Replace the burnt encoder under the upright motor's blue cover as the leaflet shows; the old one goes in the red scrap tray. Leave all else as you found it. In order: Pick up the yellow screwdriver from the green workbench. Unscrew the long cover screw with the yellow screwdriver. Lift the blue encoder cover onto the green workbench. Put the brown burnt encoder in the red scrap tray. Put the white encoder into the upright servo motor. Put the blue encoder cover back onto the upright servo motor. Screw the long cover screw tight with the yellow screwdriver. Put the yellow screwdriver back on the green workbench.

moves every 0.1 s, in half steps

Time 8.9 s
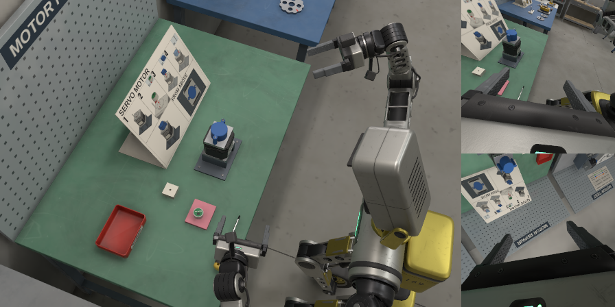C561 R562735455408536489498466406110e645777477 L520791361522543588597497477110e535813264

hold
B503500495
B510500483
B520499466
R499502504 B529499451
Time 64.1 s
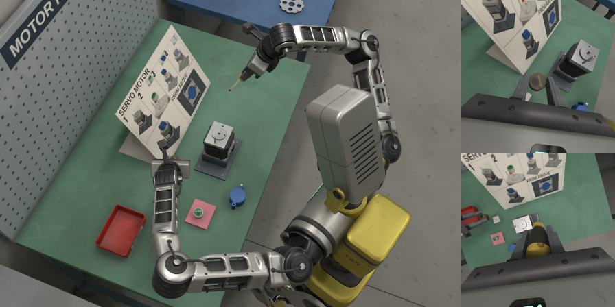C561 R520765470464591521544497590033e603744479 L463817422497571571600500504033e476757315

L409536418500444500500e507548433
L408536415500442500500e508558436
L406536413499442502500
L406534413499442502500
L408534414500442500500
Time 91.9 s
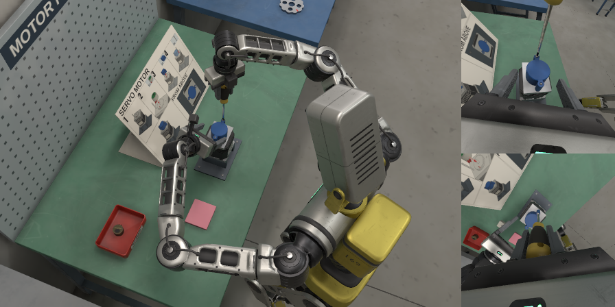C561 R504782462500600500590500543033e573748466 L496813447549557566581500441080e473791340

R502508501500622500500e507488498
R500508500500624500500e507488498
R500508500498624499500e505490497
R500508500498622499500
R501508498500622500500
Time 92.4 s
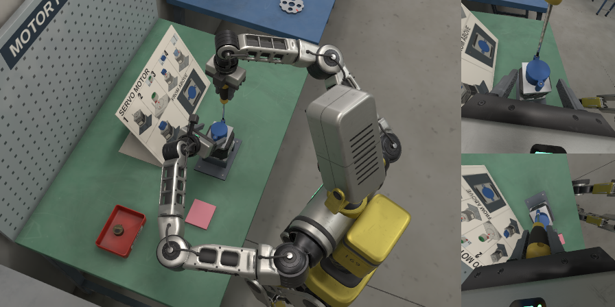C561 R505782462500600500579500438033e574745465 L497813447549557566581500441080e473791340

R501506498500622500500
R501508498500622500500
R499508498500624500500
R499508498500624500500
R498508499500622500500e504482493
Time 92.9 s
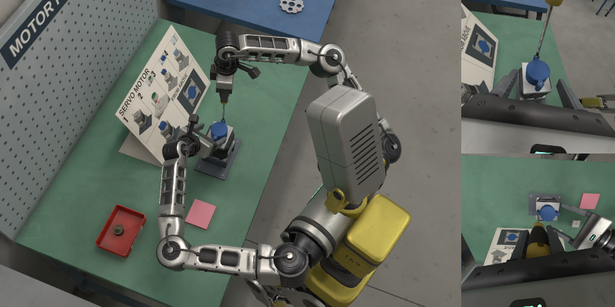C561 R505782462500600500479500402033e575742464 L496813447549557566581500441080e473791340

R498508499500622500500
R496508499500622500500
R496508499500622500500
R496508499500624500500
R496508501501624498500
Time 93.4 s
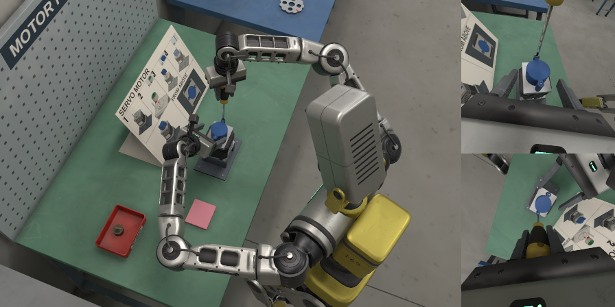C561 R504782461500600500403500475033e576738462 L497813447549557566581500441080e473791340

R496508501501622498500
R498508501500622500500e501482484
R498508501500614500500
R498508501501574498500
R498508501501530498500
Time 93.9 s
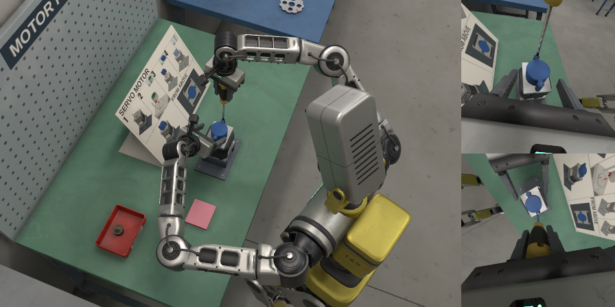C561 R504782461500600500418500558033e576734458 L496813447549557566581500441080e473791340

hold
hold
R500498500
R500488500500492500500
R502488501500452500500
R502492499500408500500
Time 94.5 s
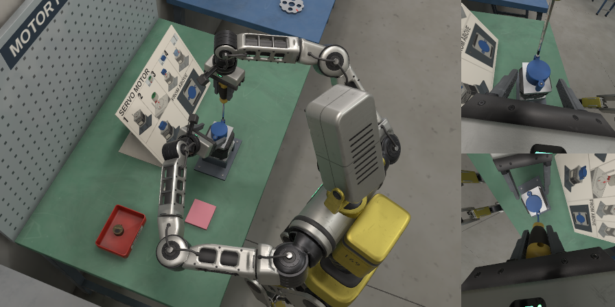C561 R504781461500600500411500546033e575734458 L496813447549557566581499441080e473791340

R502498501500384500500
R502500501500380500500
R504500501500380500500
R504500501500380500500
R501500502499380502500e502508509
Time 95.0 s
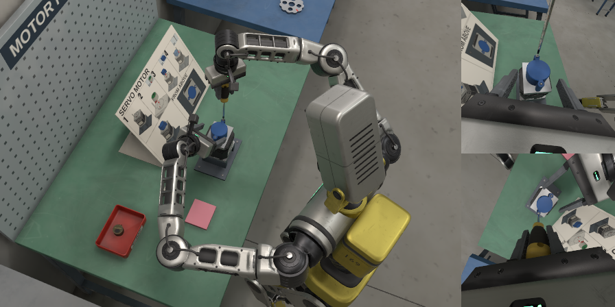C561 R505780461500600500418500443033e575738462 L496813448549557566581500441080e473791340

R501500502500380500500
R501498502500380500500
R499500502500380500500
R499502504500380500500
R499500502500378500500
